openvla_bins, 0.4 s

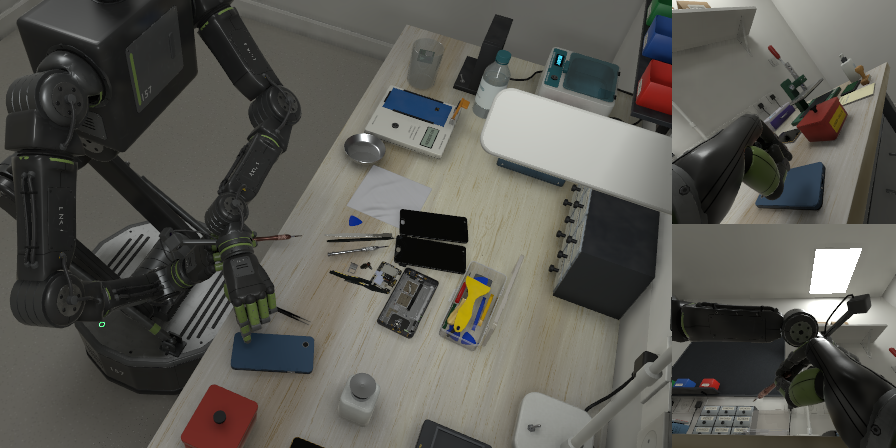R -168 33 1216, 97 -20 13, 4 -39 -92, 0, tips 19 46 121, 21 60 127, 4 53 124, -9 40 66, -22 39 59. L -154 194 1083, 12 96 27, -34 -21 92, 0, tips 22 -44 80, 17 -48 124, 6 -43 74, -10 -40 66, -22 -39 60. Camera 1783, 9 -64 -77

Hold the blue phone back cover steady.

109 137 110 179 132 150 0 128 128 128 128 128 128 128 128 128 128 128 128 128 128 128 127 130 130 128 128 128 0 128 128 128 128 128 128 128 128 128 128 128 128 128 128 128
